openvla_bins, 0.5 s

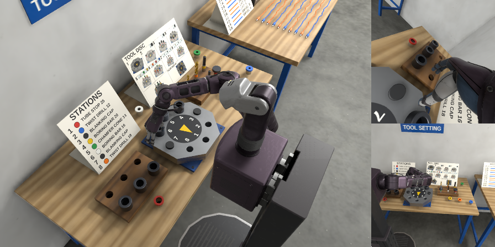R -125 55 1310, -1 61 79, -53 67 -52, 73, tips 13 -3 105, 20 81 105, 5 82 105, -8 34 55, -18 33 48. Base. Camera 1997, 1 -61 -79

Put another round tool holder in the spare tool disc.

119 199 96 127 91 81 230 128 128 128 128 128 128 128 128 128 128 128 128 128 128 129 128 128 128
